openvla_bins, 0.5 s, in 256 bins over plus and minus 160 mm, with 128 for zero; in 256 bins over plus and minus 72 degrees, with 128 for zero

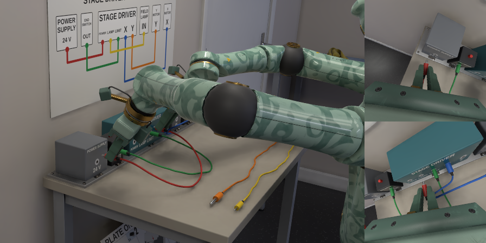R -55 13 1362, -54 72 43, 57 -6 82, 11. L -163 76 1157, -50 72 48, 32 -36 88, 11. Base. Camera 541, 6 -95 -32

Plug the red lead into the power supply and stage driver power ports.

111 139 134 128 117 124 0 113 138 138 128 141 133 0 128 129 128
